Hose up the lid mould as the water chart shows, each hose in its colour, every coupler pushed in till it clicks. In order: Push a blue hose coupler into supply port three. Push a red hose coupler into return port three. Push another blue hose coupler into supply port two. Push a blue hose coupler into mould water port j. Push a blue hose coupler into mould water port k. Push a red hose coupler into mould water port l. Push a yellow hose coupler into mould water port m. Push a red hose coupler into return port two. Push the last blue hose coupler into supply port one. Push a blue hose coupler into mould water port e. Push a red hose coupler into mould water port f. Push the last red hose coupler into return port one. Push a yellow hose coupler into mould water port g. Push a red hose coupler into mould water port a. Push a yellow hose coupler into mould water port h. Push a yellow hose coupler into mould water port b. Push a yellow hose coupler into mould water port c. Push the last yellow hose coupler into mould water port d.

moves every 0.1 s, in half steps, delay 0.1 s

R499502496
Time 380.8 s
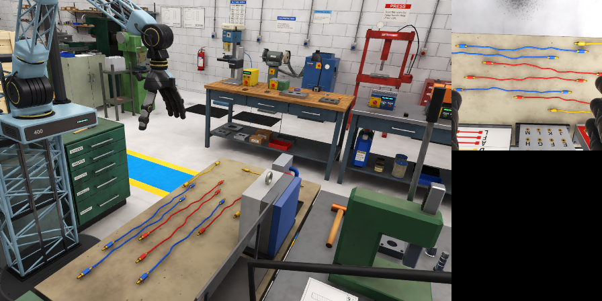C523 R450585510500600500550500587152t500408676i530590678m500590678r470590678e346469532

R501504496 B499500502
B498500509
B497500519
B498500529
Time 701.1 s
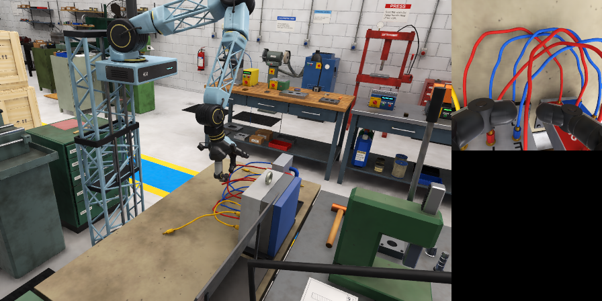C523 R518646521531594511541476588020t500477658i530625657m500520660r470622659e516481569

R549502591494500501500
R558500587494500499500
R561500583492500498500
R568502579492500500500e497492585
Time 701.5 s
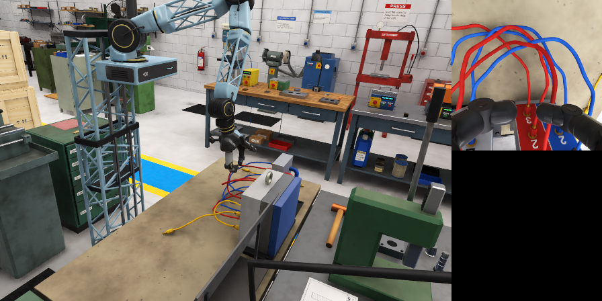C523 R529646542531595507541480589020t500477658i530625657m500520660r470622659e517478588

R574502572494500501500e497494577
R579500567494500499500e494494564
R582500563492500498500
R585502558492500498500
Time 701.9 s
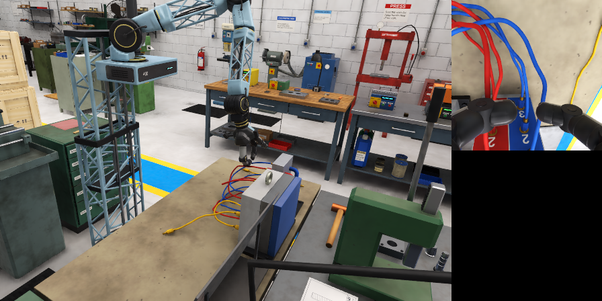C523 R545647558531595502541484590020t500477658i530625657m500520660r470622659e516476604

R588502556494500499500
R591504553494500499500
R592506549494500499500
R592512547494500499500
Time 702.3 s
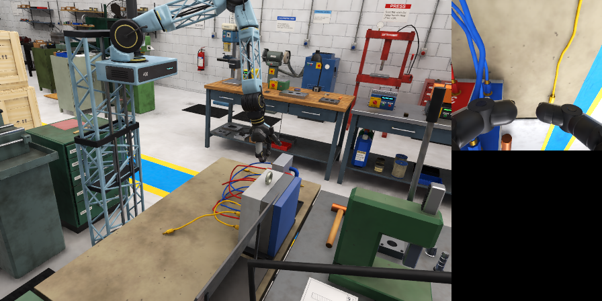C523 R565647570532595497542489590020t500477658i530625656m500520660r470622659e516476610

R590518545494500499500
R588530536
R584542527497498497500
R570556507497500497500
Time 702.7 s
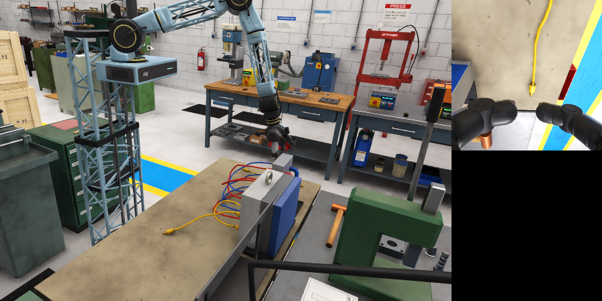C523 R585651580532594493542493591020t500477658i530625656m500520660r470622659e518481600

R556568496498500498500
R540570486498500498500e518580473
R528560486e514568493
R516536493e509542506
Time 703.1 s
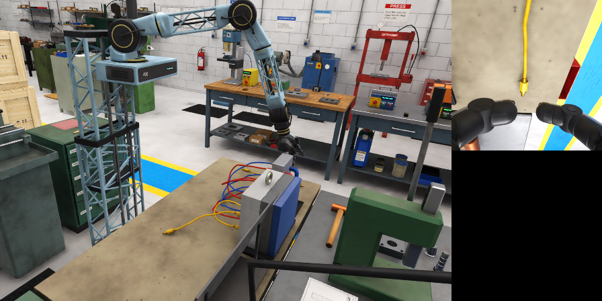C523 R597665580532594490542495590020t500477658i530625656m500520660r470622659e522497586

hold
hold
hold
R509530496
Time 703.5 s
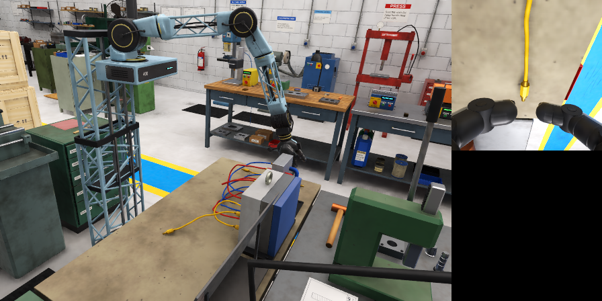C523 R599669579533594490542495591020t500477658i530625656m500520660r470622659e523502586

R518558492
R516570491
R512562494
R504550499
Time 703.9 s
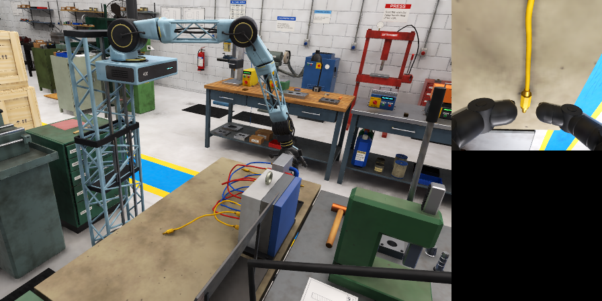C523 R602679577533594490542495591020t500477658i530625656m500520660r470622659e524513582

R502536500
R500518500
hold
hold
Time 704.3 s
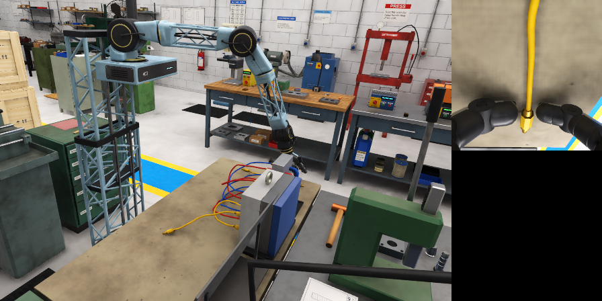C523 R603686577533594490542495591019t500478656i530625656m500520660r470622659e524520581

R499506504t500498503
R501504506t500499502m500498500r500502498
Rt500503502m500495500
Rt500504501
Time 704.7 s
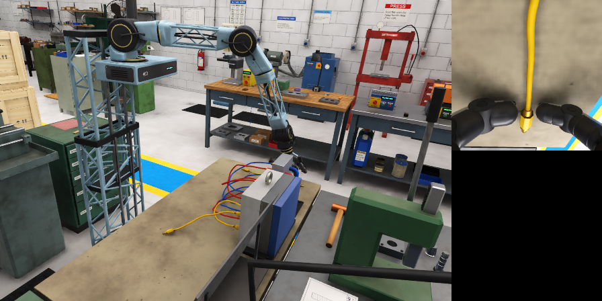C523 R603686577533594490542495591019t500478657i530625656m500520660r470622659e525520582

Rm500495500r500503497
Rt500503501m500495500
Rt500502501m500495500
Rt500502501m500495500
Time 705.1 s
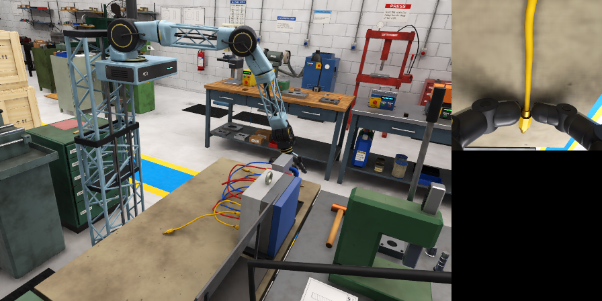C523 R603686578533594490542495591009t500482657i530625656m500514660r470621660e525520582

Rt500500501m500495500
Rt500501499i500498502m500496497r500503498
Rt500506498i500493506m500490494r500499501
Rt500509496m500486491r500495504
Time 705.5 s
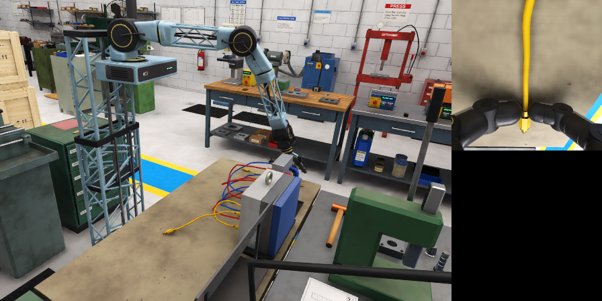C523 R603686578533594490542495591005t500482657i530625657m500511660r470621660e525520582

Ri500493506m500488494r500492506
Ri500492506m500487493r500492506
Ri500492506r500492506
Rt500508497i500492506r500492505
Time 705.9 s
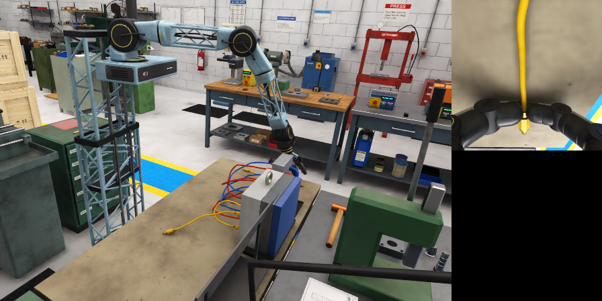C523 R603686578533594490542495591002t500484656i530617664m500509659r470615665e525520582

R500500502i500492505r500492505
R495482505i500492505r500493504
R490456508t500508496m500486492r500492504
R485430511i500493504m500487493r500493504
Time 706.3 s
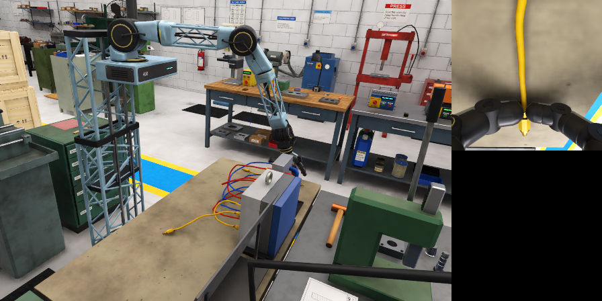C523 R603685578533594490542495591001t500484657i530606671m500509660r470606671e525519583

R479416512t500505498i500494503m500491496r500493504
R468408513t500506498m500490495r500494503
R456404513t500507497i500497502m500489494r500497501
R444406514t500508496i500497501m500487492
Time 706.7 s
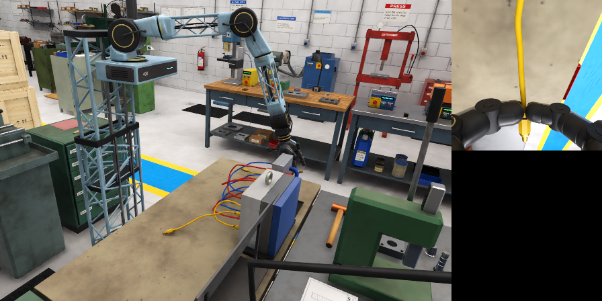C523 R598668581534594490542494591000t500485657i530600674m500508660r470598675e523500593

R436412512t500509495m500486491r500498500
R430418511i500499500
R426422510i500498501e461418565
R422424509e456422560
